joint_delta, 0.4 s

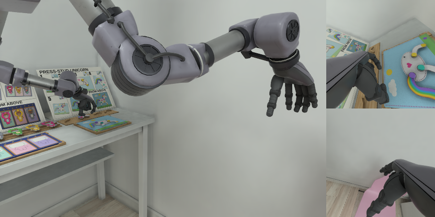R joints 23 23 87 24 -73 -1, 592 -425 995, 0 0 -100, 100 0 0, 96, tips 15 -12 123, 26 105 124, 5 106 125, -16 106 122, -40 102 103. L joints -29 18 101 -16 -48 60, 294 426 803, 0 0 -100, -78 -63 0, 26, tips 16 -18 108, 23 -74 110, 5 -44 74, -11 -41 66, -27 -38 59. Torso joints 569. Base. Camera -8 -731 1143, 54 80 -25, 83 -56 2

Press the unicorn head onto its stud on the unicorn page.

R500500500499500500500t500500500 L439670481778697215501t500500500i500500500r500500500l500500500 B500500500
